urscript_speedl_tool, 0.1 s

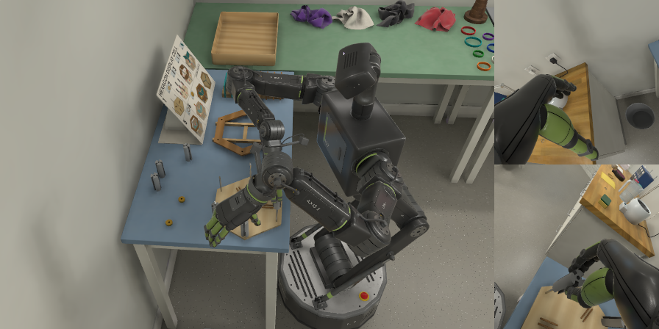R 64 1191 927, 5 100 -3, -10 -2 -99, 20, tips 15 28 125, 24 63 126, 6 63 125, -10 43 56, -22 42 51. L -60 920 616, 1 100 0, 96 -1 26, 96, tips 15 12 123, 21 -106 124, 4 -106 125, -13 -107 122, -28 -104 102. Base. Camera 2207, -2 75 67, 100 3 0

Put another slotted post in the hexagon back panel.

speedl(in_tool([-0.010, -0.003, 0.113, 0.01, -0.03, 0.05]), a=5) # right
rq_move(242) # right
set_thumb([-0.001, 0.009, -0.003]) # right
set_index([0.000, 0.000, 0.000]) # right
set_middle([0.000, 0.000, 0.000]) # right
set_ring([0.000, 0.000, 0.000]) # right
set_little([0.000, 0.000, 0.000]) # right
speedl(in_tool([0.000, 0.000, 0.000, 0.00, 0.00, 0.00]), a=5) # left
rq_move(0) # left
set_thumb([0.000, 0.000, 0.000]) # left
set_index([0.000, 0.000, 0.000]) # left
set_middle([0.000, 0.000, 0.000]) # left
set_ring([0.000, 0.000, 0.000]) # left
set_little([0.000, 0.000, 0.000]) # left
set_base([0.000, 0.000, 0.00])
